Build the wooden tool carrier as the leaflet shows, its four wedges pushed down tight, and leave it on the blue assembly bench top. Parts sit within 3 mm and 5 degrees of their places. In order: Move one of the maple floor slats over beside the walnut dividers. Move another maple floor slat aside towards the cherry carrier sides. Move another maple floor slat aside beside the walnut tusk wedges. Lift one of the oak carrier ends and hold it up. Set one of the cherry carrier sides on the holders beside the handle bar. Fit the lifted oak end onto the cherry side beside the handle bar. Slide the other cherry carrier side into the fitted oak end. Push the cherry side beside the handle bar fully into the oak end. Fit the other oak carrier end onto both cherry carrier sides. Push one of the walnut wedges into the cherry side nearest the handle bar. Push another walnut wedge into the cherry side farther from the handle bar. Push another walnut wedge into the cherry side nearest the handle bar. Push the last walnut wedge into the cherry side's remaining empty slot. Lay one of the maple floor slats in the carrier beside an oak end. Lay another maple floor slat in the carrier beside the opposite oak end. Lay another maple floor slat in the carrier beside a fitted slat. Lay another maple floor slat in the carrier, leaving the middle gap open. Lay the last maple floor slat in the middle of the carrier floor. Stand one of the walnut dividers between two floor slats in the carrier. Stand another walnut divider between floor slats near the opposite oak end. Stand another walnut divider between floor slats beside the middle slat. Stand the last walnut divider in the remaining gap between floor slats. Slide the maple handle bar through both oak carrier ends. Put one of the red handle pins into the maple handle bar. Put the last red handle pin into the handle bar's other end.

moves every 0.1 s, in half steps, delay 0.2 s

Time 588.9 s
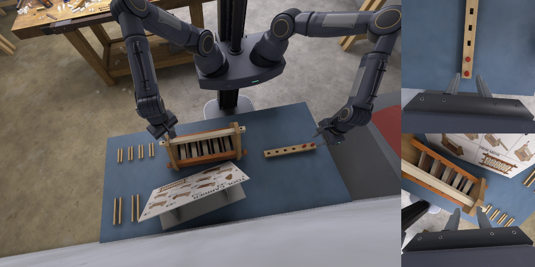C565 R448681329500600500428500431038e435587398 L617720331485599498485500599038e645622397

hold
hold
hold
R499500502
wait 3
R499498502 L498518500
L494534501
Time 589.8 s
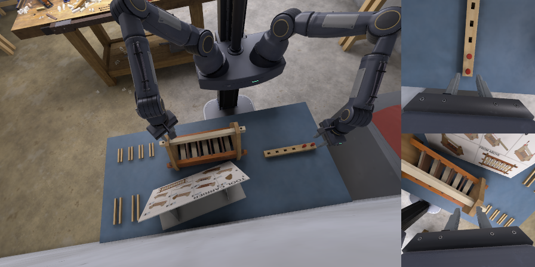C565 R448682329500600500428500431038e435587398 L618721331486599498485500599038e645623397

L494540501
L494532501498498500500
L498518500
hold
